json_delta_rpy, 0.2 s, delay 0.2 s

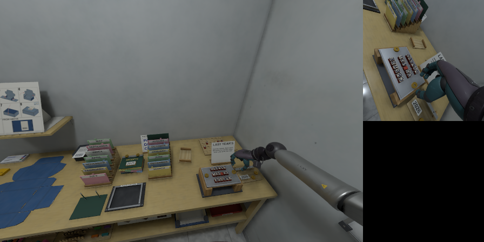R 464 -220 179, 0 0 -100, 80 60 0, 39, tips 15 20 125, 24 74 125, 6 74 126, -10 40 66, -21 39 60. Base. Camera 30 145 785, 84 -6 -54, -7 -100 0

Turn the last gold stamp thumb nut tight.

{"arm": {"position": {"x": -2.7, "y": -0.5, "z": 6.2}}}
